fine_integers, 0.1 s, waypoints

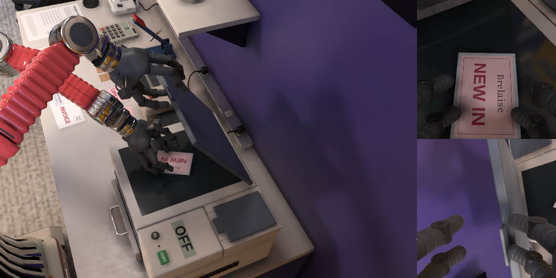R 730 -207 561, 74 -19 -65, -62 16 -76, 45, tips 18 -30 147, 18 30 147, -18 30 146, -18 -30 147. L 723 -176 260, 57 -35 -74, -52 -85 0, 67, tips 18 42 147, 18 -41 146, -18 -35 146, -18 35 146. Camera 527 -796 1191, 28 54 -79, 92 -40 5
73026,-20653,56137,-15012,19494,-9050,4478,1842,-3031,14681,1842,3047,14670,-1842,2987,14615,-1842,-3047,14665,72329,-17589,26034,26588,-7513,10228,6703,1842,4157,14660,1842,-4147,14649,-1842,-3488,14579,-1842,3486,14586

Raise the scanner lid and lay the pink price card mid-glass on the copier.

73013,-20636,56073,-14901,19630,-9036,4447,1842,-3028,14685,1842,3043,14591,-1842,2886,14614,-1842,-3048,14591,72329,-17573,26094,26587,-7513,10230,6758,1842,4181,14661,1842,-4188,14650,-1842,-2136,14269,-1842,2098,14274
